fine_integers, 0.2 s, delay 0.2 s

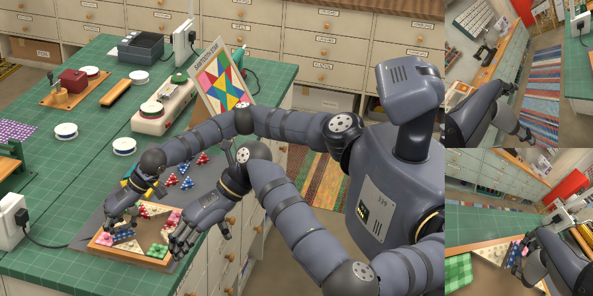R 636 -392 910, 3 0 -100, 100 8 3, 3, tips 18 34 106, 19 58 108, 7 45 63, -10 42 56, -22 42 51. L 537 -7 1171, 0 0 -100, -100 0 0, 96, tips 15 12 123, 21 -106 124, 4 -106 125, -13 -107 122, -28 -104 102. Camera 851 926 2064, -30 -78 -56, -94 35 1
63606,-39176,90958,21115,22977,237,262,1805,3399,10582,1937,5786,10795,660,4536,6257,-988,4194,5609,-2178,4159,5071,53654,-699,117095,22215,-22206,-7,9600,1510,1198,12309,2108,-10569,12422,399,-10623,12529,-1253,-10687,12156,-2814,-10440,10220

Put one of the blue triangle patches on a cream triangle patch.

63715,-39016,89193,21099,22923,348,52,1905,4099,10282,2039,4838,10259,662,4538,6248,-994,4253,5604,-2141,4161,5057,53645,-695,117099,22222,-22202,-6,9600,1510,1198,12309,2108,-10569,12422,399,-10623,12529,-1253,-10687,12156,-2814,-10440,10220
